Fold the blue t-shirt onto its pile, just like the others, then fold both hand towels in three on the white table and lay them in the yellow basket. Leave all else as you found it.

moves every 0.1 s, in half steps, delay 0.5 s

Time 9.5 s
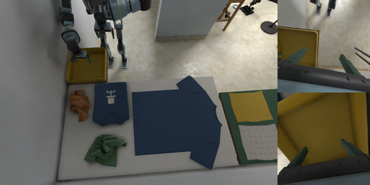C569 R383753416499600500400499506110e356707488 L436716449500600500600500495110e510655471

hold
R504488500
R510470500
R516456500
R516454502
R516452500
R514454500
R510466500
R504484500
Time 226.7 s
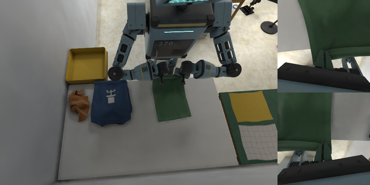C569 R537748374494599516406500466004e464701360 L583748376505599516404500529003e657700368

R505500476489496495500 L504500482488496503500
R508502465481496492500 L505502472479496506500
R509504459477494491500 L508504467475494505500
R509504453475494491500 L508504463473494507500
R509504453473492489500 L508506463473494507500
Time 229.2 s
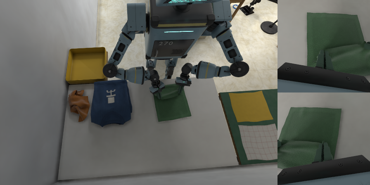C569 R545763337529582450414500449004e453704369 L587763348493581442401499511003e655680358

hold
R501506492500498500500 L503506494
R502512484 L504514486502500500500
R502514482502500500500 L504516484
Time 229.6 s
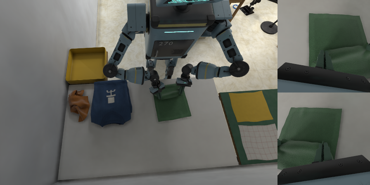C569 R545763336530581450414500449004e453704369 L589763347494581442401500510003e652677356

R504514482 L504516482502500498500e509510507
R504516482502500502500 L504516484504498498500e513514510
R502516484502498502500 L504514486e513514510
R501510490 L501508490
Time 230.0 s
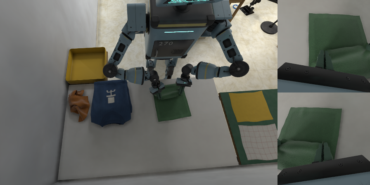C569 R545764336530581450414500448004e453704369 L589764347494581442401500510003e652677356

L500504496500500500500
hold
hold
R500500500500500500536 L502500500500500500537
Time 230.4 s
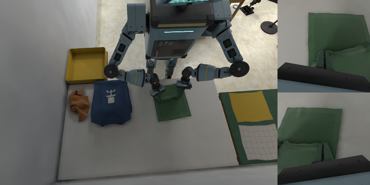C569 R546767332529582451414500448004e455705368 L590767343494583444400500510003e655680358

hold
hold
hold
hold
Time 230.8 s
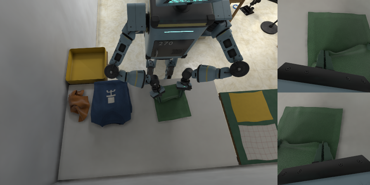C569 R546768331530583452415500448004e455705367 L590768342494583444401500510003e655680358

hold
hold
hold
hold
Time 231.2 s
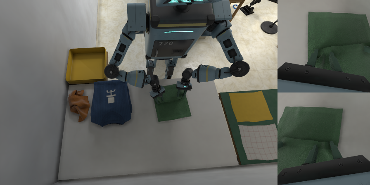C569 R546768331530583452415500448040e455705367 L590768342494583444401500510040e655680358

hold
R501490490504500502500 L501492488504500498500
R504482478508500505500 L503482474510500499500
R506474464513500510500e520464462 L506474460514502498500e522466502
R506472460517496512500 L511470457519506496500e526464505
R504470462515486512500 L513470459519516496500
R500474468513476513500 L510474465517526496500e516454502
R495476469513470513500 L510476469517530494500e516464504
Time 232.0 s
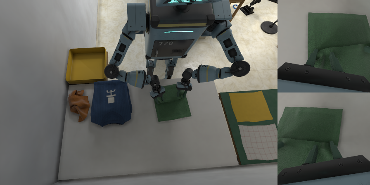C569 R546767329529584453415500448040e456704367 L590767340495584446401500510040e655679358

R497476472513468512500 L509476471517530494500e510464503
R497478473511468511500 L511480473517528494500e506468503
R495482475511470513500 L513482475517530494500e506478503
R494488479513470513500 L513486477517530494500e500482500
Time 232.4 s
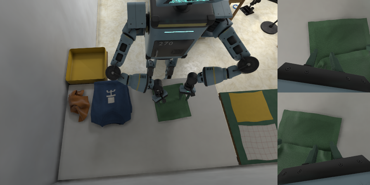C569 R547761321524590464418499442040e460696359 L592761332493590458402501519040e660670358

R496490479513470513500 L512488479515530494500
R496490479511468511500 L510492479513532493500
R498498480509468511500 L508498481513532493500
R498500478505470511500 L508498479509532493500
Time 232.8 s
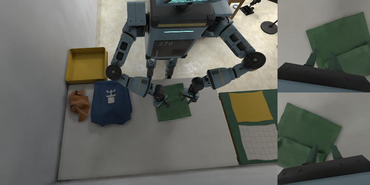C569 R546756315522595478434498425040e463687354 L595756326490595471408502539040e662662359

R498500478501472510500 L510500479505534492500
R498502480501470508500 L510504481505536492500
R498504480501470508500 L510504481505536492500
R498504480499470508500 L510504481505534492500
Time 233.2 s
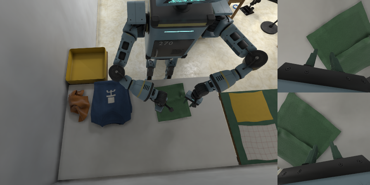C569 R545754310516598492456500410040e470682349 L597754321489598486421500562040e660659358

R500506480499472508500 L508506483503534492500
R500508482501472508500 L508508483503534492500
R498510484501470508500 L508510483505534494500
R498512484501470508500 L508512485505534494500
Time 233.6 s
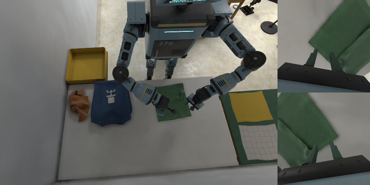C569 R545754306511599496474499403040e474681348 L599754317492599492437501578040e659659357

R500514484501472508500 L508514487503534492500
R499514488499478506500 L507514489503528494500e481504492
R499512492500484504500 L505510492502520496500e487504494
R498506496500490502500 L502506496e494504497
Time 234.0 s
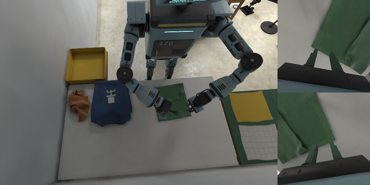C569 R545756302506600499496499400040e480681346 L601756313496600496459502591040e656661355

hold
R500500500 L500500500500500500500
hold
hold
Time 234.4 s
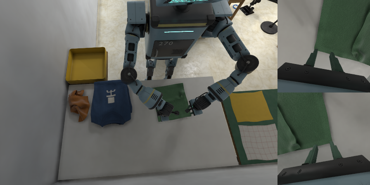C569 R545759299501600500514500401040e486682345 L603759310499600500480500598040e652663354

hold
R500506498500500500497 L500506498500500500497
R500514496 L502514498
R502522496e514506500 L502522496
R503526494 L503528492
R503528492500502500500 L503530492
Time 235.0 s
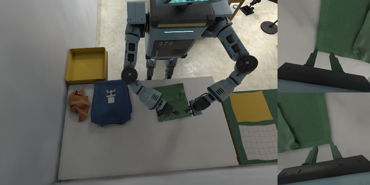C569 R544759299500600500517500402040e487682345 L603759310500600500483500599040e651664354

R503530494 L503530494
R500524496 L503524494
R500516496 L502516496
R500510498 L500508498
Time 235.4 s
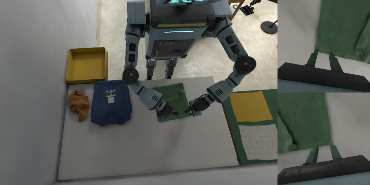C569 R545763298500600500517500402037e488683346 L603762309500600500483500599037e650666353

hold
hold
hold
R500502498 L500502498
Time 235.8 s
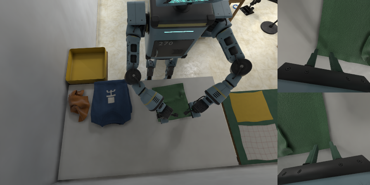C569 R545768297500600500517500401037e492687346 L604769308500600500483500599037e648671353

R500504496 L500506496
R502506496500498502500 L498508496
R502506498 L498506498498500500500
R502504500 L500504498
R500502500
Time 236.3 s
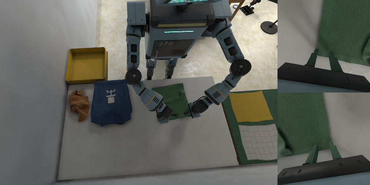C569 R545769297500600500517500401037e492687346 L604769308500600500483500599037e648671353

hold
hold
hold
R500504500 L500504500
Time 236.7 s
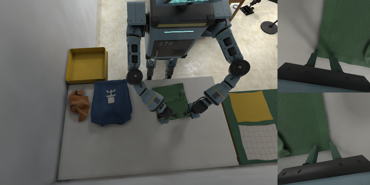C569 R545770296499600500518500402037e494688347 L603770307500600499483501599037e647672353

R500506500 L500506500
R500506500 L500508500
R500506500 L500506500
R500506500 L500506500
L500506500
R500506500
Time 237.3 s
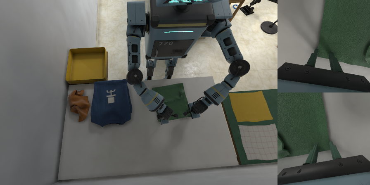C569 R545771296499600500518500402037e494688347 L604771307500600499483501599037e647672353

hold
hold
R500504500500500500490 L500506502500500500490
R500504504500500500490 L500506504500500500490
